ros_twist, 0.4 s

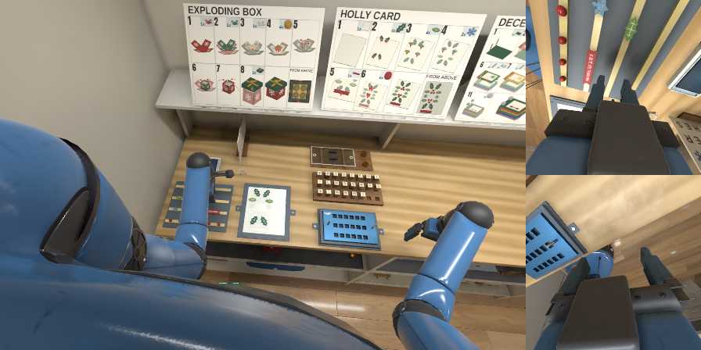R 521 -367 117, 0 0 -100, 0 -100 0, 94. L 426 385 51, 0 -1 -100, 90 43 0, 32. Base. Head 23 58. Camera 94 27 919, 49 21 -85, 39 -92 0

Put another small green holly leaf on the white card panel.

right_twist: {linear: {x: 0.000, y: 0.000, z: 0.000}, angular: {x: 0.00, y: 0.00, z: 0.00}}
right_gripper: {position: 0.094}
left_twist: {linear: {x: -0.055, y: 0.170, z: -0.024}, angular: {x: -0.01, y: 0.00, z: 0.32}}
left_gripper: {position: 0.032}
cmd_vel: {linear: {x: 0.000, y: 0.000}, angular: {z: 0.000}}
head: {pan: 0.00, tilt: 0.00}
